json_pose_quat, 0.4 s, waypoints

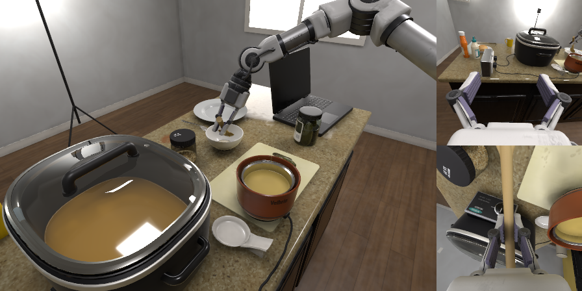R 561 -583 195, 43 15 -89, -81 50 -30, 13. L 601 344 273, 63 -78 -7, -77 -63 7, 96. Camera 661 90 587, -11 -82 -55, -99 14 -1
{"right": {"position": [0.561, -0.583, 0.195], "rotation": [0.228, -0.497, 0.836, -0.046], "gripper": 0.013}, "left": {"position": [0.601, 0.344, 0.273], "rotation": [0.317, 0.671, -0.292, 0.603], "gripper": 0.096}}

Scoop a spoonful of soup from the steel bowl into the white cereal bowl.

{"right": {"position": [0.558, -0.487, 0.217], "rotation": [0.161, -0.481, 0.861, -0.034], "gripper": 0.000}, "left": {"rotation": [0.317, 0.671, -0.292, 0.604]}}
